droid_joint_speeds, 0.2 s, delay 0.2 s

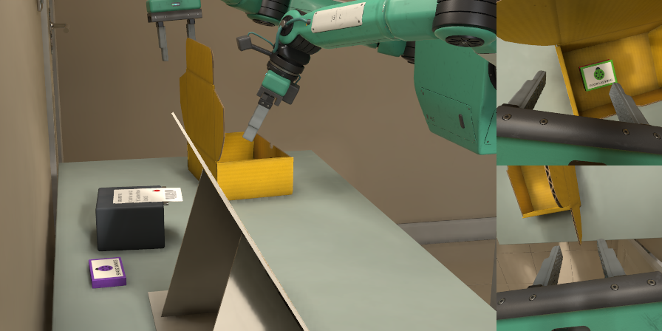R joints 103 23 -80 61 101 -107 -51, 710 -157 250, -6 11 -99, 100 5 -6, 49. L joints 116 37 -111 111 87 -61 55, 614 107 140, 41 -18 -89, -36 -93 3, 90. Torso joints 492. Base. Camera 1025 1624 495, -25 -93 -26, -97 26 0

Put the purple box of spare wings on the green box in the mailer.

[-0.01, 0.00, 0.00, 0.00, 0.00, 0.01, 0.00, 0.55, -0.42, 0.29, 0.64, -0.74, 0.97, -0.52, -2.53, 0.18, 0.004, 0.000, 0.000, 0.00]
